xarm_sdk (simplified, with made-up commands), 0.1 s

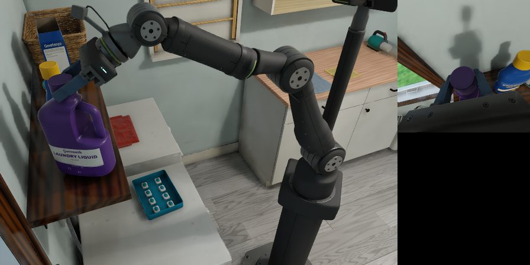R 540 -571 1442, 59 -65 -48, -74 -67 0, 49. Camera 953 -85 1779, -72 -30 -63, -39 92 0
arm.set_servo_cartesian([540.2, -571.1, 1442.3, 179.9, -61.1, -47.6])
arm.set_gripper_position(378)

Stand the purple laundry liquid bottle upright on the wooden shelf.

arm.set_servo_cartesian([541.9, -572.6, 1439.2, 179.9, -61.4, -47.6])
arm.set_gripper_position(303)
